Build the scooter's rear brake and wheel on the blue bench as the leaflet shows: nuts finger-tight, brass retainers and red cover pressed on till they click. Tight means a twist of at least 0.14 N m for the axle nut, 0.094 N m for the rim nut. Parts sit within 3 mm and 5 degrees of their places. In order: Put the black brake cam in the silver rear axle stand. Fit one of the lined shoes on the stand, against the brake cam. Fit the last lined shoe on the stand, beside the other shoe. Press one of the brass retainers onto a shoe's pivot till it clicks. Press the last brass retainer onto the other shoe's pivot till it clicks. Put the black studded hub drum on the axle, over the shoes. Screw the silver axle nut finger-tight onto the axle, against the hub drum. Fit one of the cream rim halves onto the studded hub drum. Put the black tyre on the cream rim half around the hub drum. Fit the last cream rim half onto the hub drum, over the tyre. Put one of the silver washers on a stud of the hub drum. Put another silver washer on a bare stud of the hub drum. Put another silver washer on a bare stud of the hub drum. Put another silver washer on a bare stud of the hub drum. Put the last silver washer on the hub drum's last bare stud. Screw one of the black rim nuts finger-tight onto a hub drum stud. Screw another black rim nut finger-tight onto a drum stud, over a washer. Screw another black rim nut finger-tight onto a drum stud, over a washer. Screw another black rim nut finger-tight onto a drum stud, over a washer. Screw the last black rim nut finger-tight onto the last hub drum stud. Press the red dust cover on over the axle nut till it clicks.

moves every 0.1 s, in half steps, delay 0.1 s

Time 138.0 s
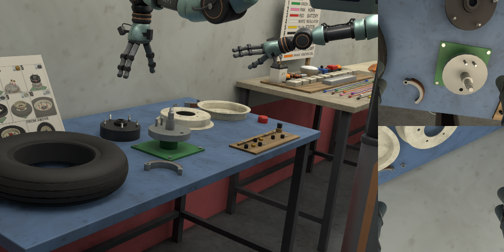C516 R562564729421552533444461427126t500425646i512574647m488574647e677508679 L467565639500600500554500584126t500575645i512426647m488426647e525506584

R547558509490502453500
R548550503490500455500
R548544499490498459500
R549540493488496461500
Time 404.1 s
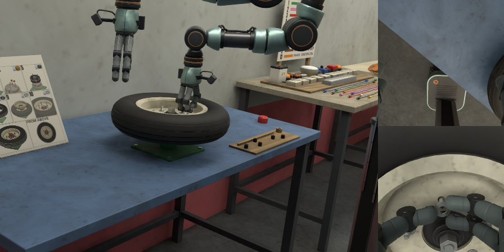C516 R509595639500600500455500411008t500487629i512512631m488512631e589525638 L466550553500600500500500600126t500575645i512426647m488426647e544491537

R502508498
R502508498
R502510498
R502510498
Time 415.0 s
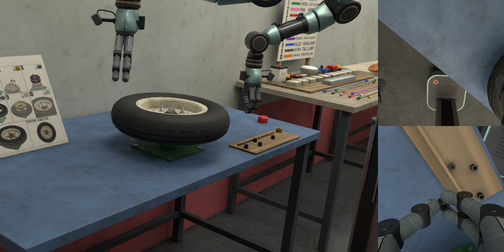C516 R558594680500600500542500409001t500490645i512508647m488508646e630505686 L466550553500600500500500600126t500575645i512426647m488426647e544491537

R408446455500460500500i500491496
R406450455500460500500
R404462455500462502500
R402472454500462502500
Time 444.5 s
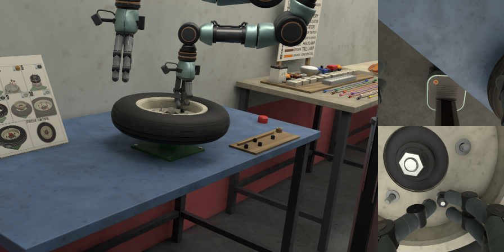C516 R505592655500600500447500585010t500486645i512512646m488513646e584522650 L466550553500600500500500600126t500575645i512426647m488426647e544491537

R506498501500382500500
R504498500500380500500i500501500
R502496502498382500500
R502496502498382500500
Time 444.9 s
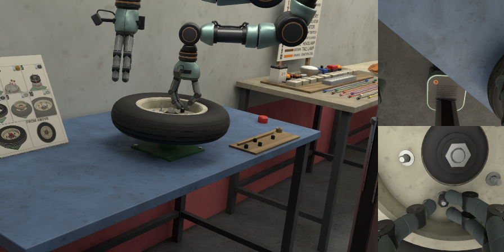C516 R505592655500600500401500517010t500486645i512513646m488513646e584522650 L466550553500600500500500600126t500575645i512426647m488426647e544491537

R502498502500382500500
R502498502500382500500
R500498500500382500500
R500496500500380500500
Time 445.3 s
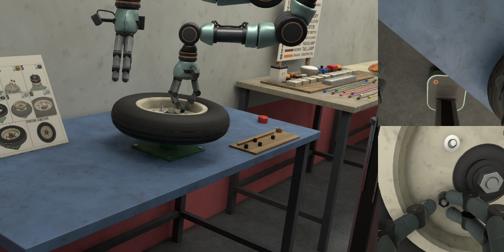C516 R505592656500600500422500438011t500486645i512514646m488513646e584522651 L466550553500600500500500600126t500575645i512426647m488426647e544491537

R500498500500384500500
R500498500500384500500
R498498500500382500500
R498496500500382500500
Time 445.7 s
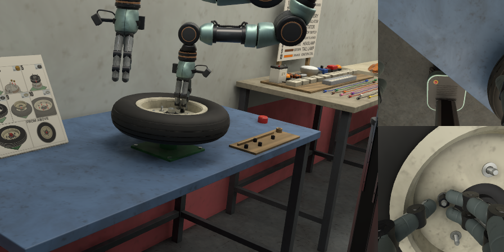C516 R505592656500600500493500400011t500486645i512514646m488513646e584522651 L466550553500600500500500600126t500575645i512426647m488426647e544491537

R498496498500382500500
R500498498500384500500
R500500496498380500500
R500502496500382500500
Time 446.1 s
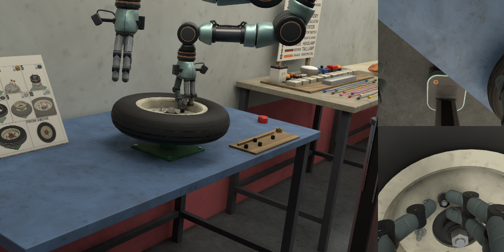C516 R504592656500600500570500428011t500486645i512514646m488513646e583522650 L466550553500600500500500600126t500575645i512426647m488426647e544491537

R500504496500390500500
R500510496500428500500
R502512498500470500500t500503500i500497500m500497500
R502508498
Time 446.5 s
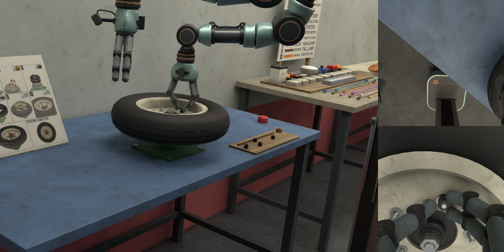C516 R504594656501600500596499473010t500486645i512513646m488513646e582521650 L466550553500600500500500600126t500575645i512426647m488426647e544491537

Rt500501500i500499500m500499500
Rt500502499m500498499
Rt500506497i500497499m500495498
Rt500510496i500494498m500492497
Rt500509496i500493497m500493497
Rt500509496i500493497m500492497
Rt500509496m500492497
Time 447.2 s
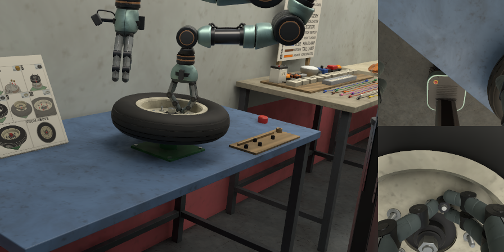C516 R504595656501600500596499473004t500489644i512510645m488510646e582521650 L466550553500600500500500600126t500575645i512426647m488426647e544491537

hold
Rm500492497
hold
R504496500500522500500t500510496i500493498
R504496500500566500500m500491497
R504496502500600500500
R506496503502614500500i500493497
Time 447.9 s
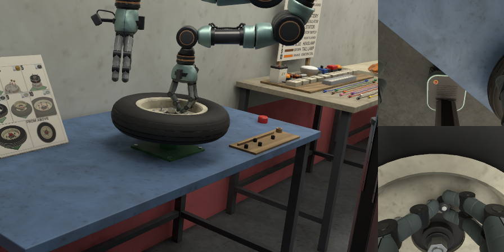C516 R504595656501600500579499439001t500491644i512509645m488508645e582521650 L466550553500600500500500600126t500575645i512426647m488426647e544491537

R506496501502620500500
R506498499500616500500
R506498499500616500500
R506496499500618500500
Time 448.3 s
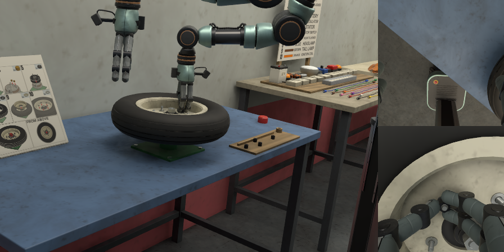C516 R505595656501600500507500400001t500491644i512509645m488509646e583522650 L466550553500600500500500600126t500575645i512426647m488426647e544492537

R504496496502618500500t500508497i500495498m500494498
R504496496502616500500
R504496496500618500500t500507497
R504498496500620502500m500495498
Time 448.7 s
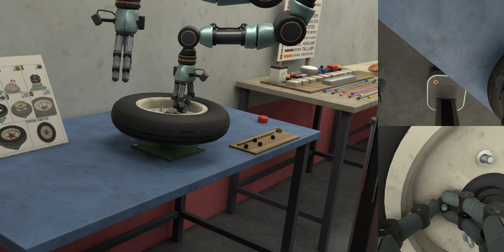C516 R505595656501600500430501429001t500491644i512509645m488509646e583522650 L466550553500600500500500600126t500575645i512426647m488426647e544491537

R502498496500618502500t500506498i500497499
R502496496502618500500t500505498m500496498
R500496496500618500500m500496499
R500498496500616500500t500504498i500497499m500497499
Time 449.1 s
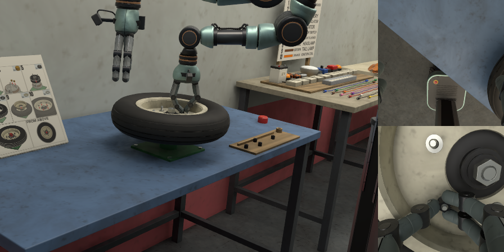C516 R506595655500600500400500505001t500490645i512509646m488509646e584522650 L466550553500600500500500600126t500575645i512426647m488426647e544491537

R500498496500618500500i500498499
R500498498500620500500t500504498
R500498498502620500500m500498499
R498498498502616500500t500503499i500499500
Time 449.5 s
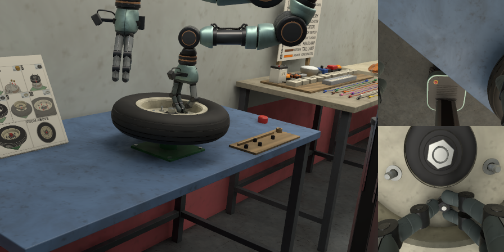C516 R505595655500600500437500577002t500490645i512508645m488509646e584522649 L466550553500600500500500600126t500575645i512426647m488426647e544491537

R498498498500618500500i500501500
R498498500500620500500t500504498i500501500
R500498502500620500500m500495498
R500498502502620500500t500505498i500502501m500493498
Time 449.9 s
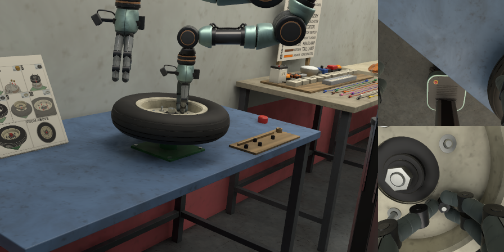C516 R504595655500600500516500599004t500489645i512508645m488512647e582522649 L466550553500600500500500600126t500575645i512426647m488426647e544491537

R502498500502618500500t500507497i500499500
R500498500500620502500t500509496i500496499m500492497
R500498502500620502500i500495498
R502498502500606500500t500506498i500497499m500495498
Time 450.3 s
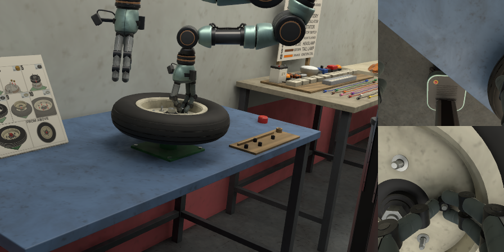C516 R504595655500600500584500554001t500490644i512509645m488509646e582522649 L466550553500600500500500600126t500575645i512426647m488426647e544491537

R502498502500566500500t500501500i500499500m500499500
R502498500500528500500t500499500i500502500m500501500
R502498500500506500500t500498500i500503500m500502500
hold
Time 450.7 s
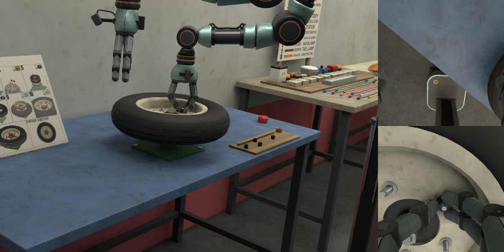C516 R504595655500600500596500526005t500488645i512509645m488511646e582522650 L466550553500600500500500600126t500575645i512426647m488426647e544491537

R502498498
hold
R502496498500490500500t500498500i500503501m500502500
R502490496500450500500
R504484496500408500500m500502500
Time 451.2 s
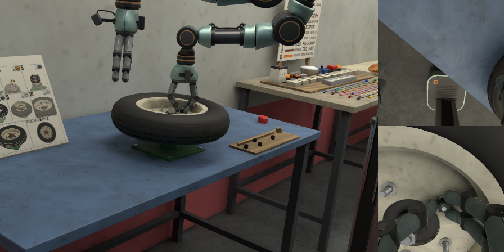C516 R504595655500600500595500532008t500487645i512512646m488512646e582522650 L466550553500600500500500600126t500575645i512426647m488426647e544491537

R506484497500386500500i500502500
R506486499500382500500i500500499
R506492499500382500500t500499500i500501500m500501500
R506496499500384500500
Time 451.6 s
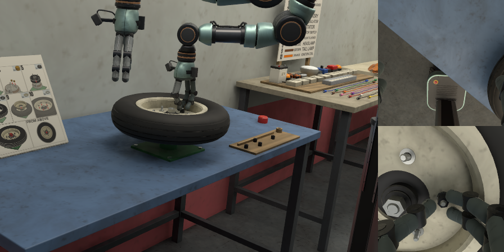C516 R504592655500600500544500590011t500486645i512513646m488514646e583522650 L466550553500600500500500600126t500575645i512426647m488426647e544491537

R506498499500380500500t500499500
R506498501498380500500
R504498502498384500500t500499500
R504498502500384500500
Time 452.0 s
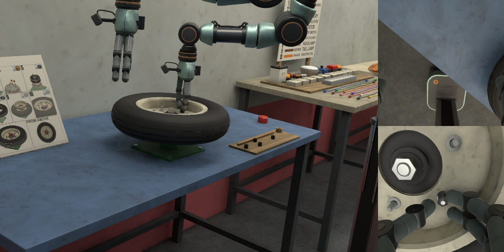C516 R505592655501600500461500592013t500485645i512514646m488515646e584522650 L466550553500600500500500600126t500575645i512426647m488426647e544491537

R502498502500384500500
R502498502500380500500
R500496504500382500500
R500496502498384500500
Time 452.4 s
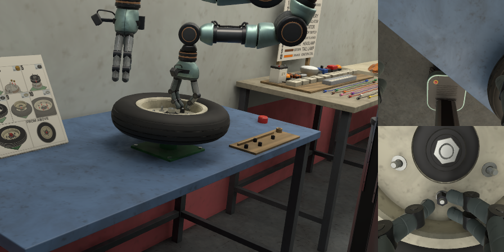C516 R505592656501600500406500534013t500484645i512514646m488515646e584522650 L466550553500600500500500600126t500575645i512426647m488426647e544491537

R498498502498382500500
R498498502500380500500
R496498500500382502500
R496496498500382500500
